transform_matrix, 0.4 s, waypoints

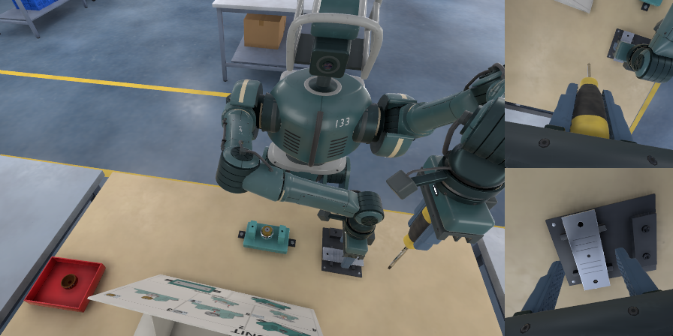R 353 121 47, 0 -1 -100, -100 0 0, 64. L 479 159 380, -1 0 -100, -100 -5 1, 29. Base. Camera 758 -59 790, -66 -13 -74, -18 98 -1
right matrix: 0.001 -1.000 0.003 0.353 -1.000 -0.001 -0.005 0.121 0.005 -0.003 -1.000 0.047; gripper: 0.064
left matrix: 0.050 -0.999 -0.006 0.479 -0.999 -0.050 -0.003 0.159 0.002 0.006 -1.000 0.380; gripper: 0.029
base: 0.000 0.000 0.000

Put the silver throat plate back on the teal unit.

right matrix: 0.001 -1.000 0.003 0.353 -1.000 -0.001 -0.005 0.121 0.005 -0.003 -1.000 0.022
left gripper: 0.000
